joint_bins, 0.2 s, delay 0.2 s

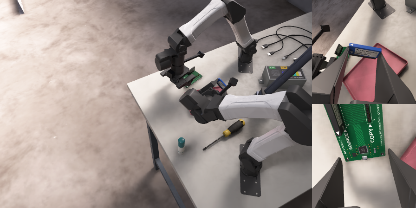R joints 37 31 87 62 90 -15, 352 -92 28, 1 0 -100, -79 61 -1, 75. L joints 24 -18 145 20 25 86, 196 50 168, -15 -92 -36, -72 35 -59, 47. Camera 278 722 894, 16 -59 -79, -98 -19 -6

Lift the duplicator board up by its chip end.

128 128 129 128 128 128 255 128 128 128 128 128 128 125
